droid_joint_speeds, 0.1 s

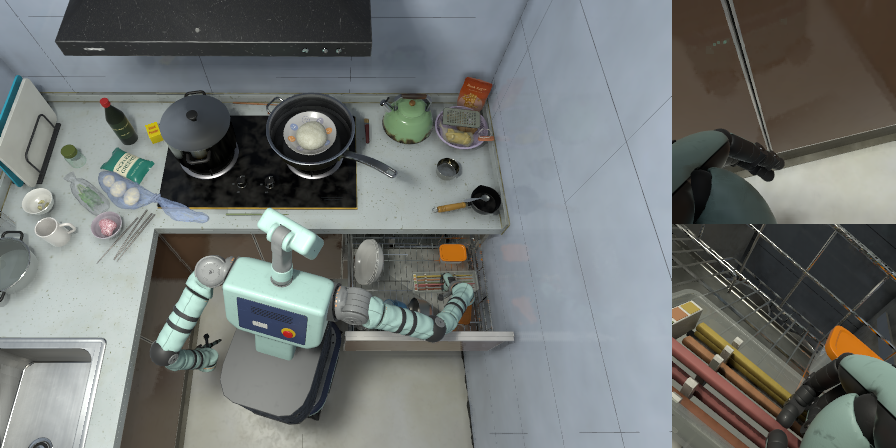R joints 14 67 -18 58 139 -47 -55, 437 -566 506, -5 14 -99, 96 27 -1, 0, tips 15 31 90, 16 48 92, 6 37 57. L joints -51 24 -28 91 92 43 34, -60 328 430, 61 -10 -78, 41 -80 43, 81, tips 13 10 103, 18 -89 104, 3 -89 105. Torso joints 87. Base. Camera -257 -277 2390, 41 11 -91, 27 -96 0

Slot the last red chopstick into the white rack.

[0.00, 0.00, 0.00, 0.00, 0.00, 0.00, 0.00, 0.99, -0.001, -0.015, -0.001, -0.001, 0.012, 0.001, 0.000, 0.000, 0.000, 0.00, 0.00, 0.00, 0.00, 0.00, 0.00, 0.00, 0.00, 0.000, 0.000, 0.000, 0.000, 0.000, 0.000, 0.000, 0.000, 0.000, 0.000, 0.000, 0.000, 0.00]
